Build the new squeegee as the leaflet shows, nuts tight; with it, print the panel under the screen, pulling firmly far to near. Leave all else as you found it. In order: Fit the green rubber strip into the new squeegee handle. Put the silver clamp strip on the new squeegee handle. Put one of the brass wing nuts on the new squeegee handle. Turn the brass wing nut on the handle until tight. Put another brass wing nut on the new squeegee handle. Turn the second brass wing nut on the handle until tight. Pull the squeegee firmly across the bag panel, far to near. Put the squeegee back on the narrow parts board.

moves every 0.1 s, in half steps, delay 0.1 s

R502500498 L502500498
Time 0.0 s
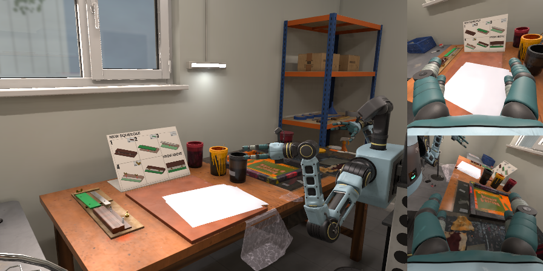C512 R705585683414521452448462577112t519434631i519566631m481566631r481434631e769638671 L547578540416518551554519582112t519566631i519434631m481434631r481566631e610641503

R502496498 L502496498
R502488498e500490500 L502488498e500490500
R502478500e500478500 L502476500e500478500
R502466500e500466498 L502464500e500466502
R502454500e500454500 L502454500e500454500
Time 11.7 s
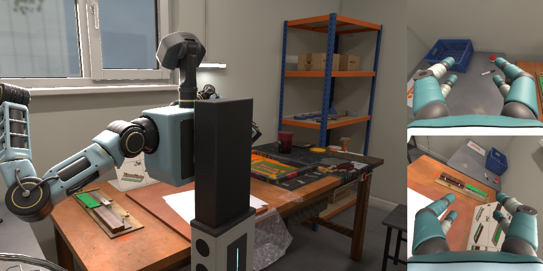C512 R458553601432550446427459554060t519463631i519540631m481540631r481460631e550567601 L321544483424549543558520579062t519538631i519460631m481460631r481540631e392567414

R404578456519488485500t500512500i500488500m500488500r500512500 L493588596482502473500t500497500i500504500m500504500r500496500e459422518
R402576448519486485500t500512500i500488500m500488500r500512500 L500590592484502473500t500491499i500512498m500512498r500488498e452478558
R400578441519484485500t500513500i500487500m500487500r500513500 L508592597484502473500t500504500i500495500m500495500r500505500e448530596
R397584427519482485500t500506500i500487500m500487500r500513500 L517596611482504473500t500504500
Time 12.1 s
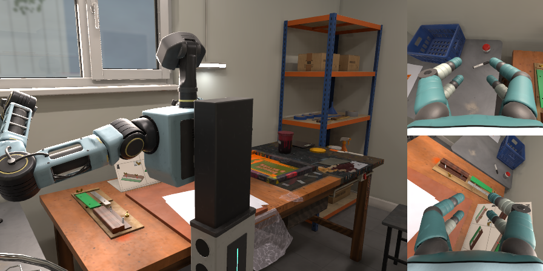C512 R444565596440560447420460545036t519476631i519528632m481528632r481472632e541569605 L319557498432563538561520577046t519531631i519470631m481470631r481530631e387559417

R401588414519480483500t500506500i500494500m500494500r500506500 L529600621479506472500
R410590399518480481500i500494500m500494500r500506500 L542602622479506470500
R421590389520478481500t500505499i500493498m500493498r500507498 L553602617476506468500
R435588377518476481500t500511495i500483493m500483493r500517493 L564602613476504466500
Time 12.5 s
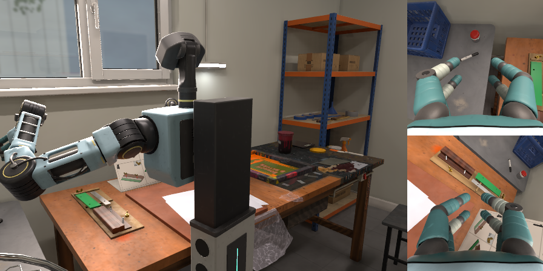C512 R428579583453571447412465531016t519485631i519517632m481517632r481483632e522575606 L322574516444577531565518574053t519535631i519466631m481466631r481534631e379568436

R446588371518474481500t500499500i500499500m500499500r500501500 L573600606476504465500
R457586364516474480500t500496501 L582600600475504463500
R469584361516472478500 L590598597475506463500
R486582356515468476500t500498501 L599594592474506459500
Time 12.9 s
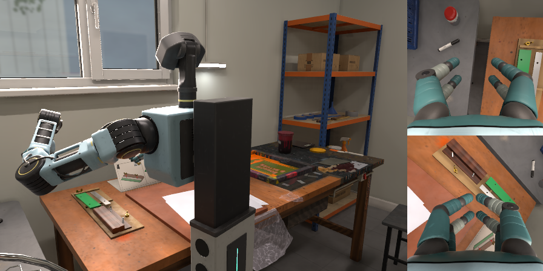C512 R417596561471581449404474513009t519487630i519512630m481512630r481488630e502579600 L335594535464592519571513570053t519535631i519466631m481466631r481534631e379573460

R504578354515464474500 L606590587474506457500e518498609
R522574353514462472500 L615586581473506455500
R534570361512462473500 L613582573473506455500
R531574384509468475500 L600582561479504464500
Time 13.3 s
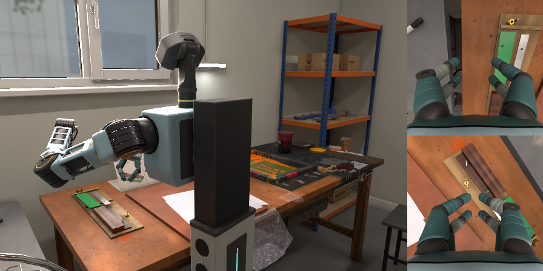C512 R417608540491587452401487495012t519486631i519514631m481514631r481486631e491581594 L350608548485599506575507566054t519535631i519466631m481466631r481534631e381573473

R521578411506476482500 L578582548486504473500
R506574443 L552576531493502485500
R497562468501494496500 L533562519
R496538484 L518540508
